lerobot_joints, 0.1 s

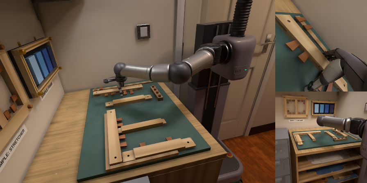R joints 88 51 -85 88 62 -58 51, -80 -622 28, -3 0 -100, -100 1 3, 81, tips 12 -14 101, 18 93 102, 3 94 103, -11 94 100. Torso joints 718. Base. Camera 748 -654 449, -87 14 -46, 20 98 -8
{"j1.pos": 88.1, "j2.pos": 51.1, "j3.pos": -84.8, "j4.pos": 87.8, "j5.pos": 62.4, "j6.pos": -58.4, "j7.pos": 50.7, "grip.pos": 100, "thumb_x.pos": 12.4, "thumb_y.pos": -14.2, "thumb_z.pos": 101.4, "index_x.pos": 17.5, "index_y.pos": 93.0, "index_z.pos": 102.3, "middle_x.pos": 3.0, "middle_y.pos": 93.6, "middle_z.pos": 103.3, "ring_x.pos": -11.0, "ring_y.pos": 93.8, "ring_z.pos": 100.2, "t1.pos": 717.7, "forward.pos": 0.0, "left.pos": 0.0, "turn_left.pos": 0.0}

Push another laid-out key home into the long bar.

{"j1.pos": 89.7, "j2.pos": 47.6, "j3.pos": -85.3, "j4.pos": 95.3, "j5.pos": 63.5, "j6.pos": -56.2, "j7.pos": 46.9, "grip.pos": 100, "thumb_x.pos": 12.4, "thumb_y.pos": -6.7, "thumb_z.pos": 103.9, "index_x.pos": 17.5, "index_y.pos": 84.0, "index_z.pos": 105.3, "middle_x.pos": 3.0, "middle_y.pos": 85.1, "middle_z.pos": 105.3, "ring_x.pos": -10.0, "ring_y.pos": 85.8, "ring_z.pos": 102.2, "t1.pos": 717.7, "forward.pos": 0.0, "left.pos": 0.0, "turn_left.pos": 0.0}
